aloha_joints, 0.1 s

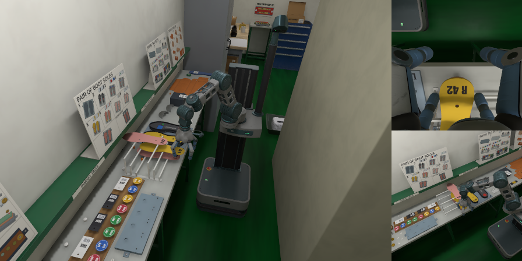R joints 16 20 23 99 -1 58 10, 544 -277 935, 0 0 -100, 71 -71 0, 110, tips 0 -66 158, 65 0 157, 0 63 158, -63 0 158. Torso joints 578. Base. Camera 1645 -35 1855, -82 -13 -56, -20 98 5
[0.272, 0.357, 0.403, 1.720, -0.011, 1.019, 0.167, 0.69, 0.000, -0.066, 0.158, 0.065, 0.000, 0.157, 0.000, 0.063, 0.158, -0.063, 0.000, 0.158, 0.578, 0.000, 0.000, 0.000]

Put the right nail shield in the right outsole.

[0.272, 0.357, 0.403, 1.720, -0.010, 1.019, 0.167, 0.72, 0.000, -0.067, 0.158, 0.067, 0.000, 0.157, 0.000, 0.067, 0.158, -0.068, 0.000, 0.158, 0.578, 0.000, 0.000, 0.000]
